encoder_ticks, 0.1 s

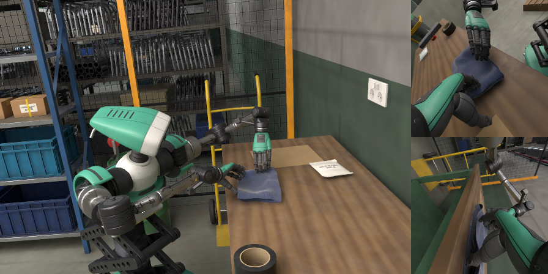R joints 123 22 -90 108 100 -24 -49, 477 205 25, 49 54 -69, -55 80 24, 89, tips 15 -5 125, 21 99 126, 4 99 125, -13 99 121, -27 99 105. L joints 123 88 -72 104 116 -97 -39, 461 380 45, -9 16 -98, -45 88 18, 75, tips 15 -2 125, 21 -92 126, 4 -92 125, -13 -92 121, -28 -93 108. Torso joints 65. Camera 1200 -800 642, -62 72 -31, 77 63 -10
3448,2302,1020,3282,3182,1772,1494,89,15,-5,125,21,99,126,4,99,125,-13,99,121,-27,99,105,3448,3045,1226,3232,3373,947,1604,75,15,-2,125,21,-92,126,4,-92,125,-13,-92,121,-28,-93,108,65

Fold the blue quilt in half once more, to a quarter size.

3438,2304,1019,3281,3185,1776,1491,92,28,-8,123,21,99,126,4,99,125,-13,99,121,-27,98,106,3446,3053,1227,3232,3373,945,1596,75,15,-2,125,21,-92,126,4,-91,125,-13,-92,121,-28,-93,108,65
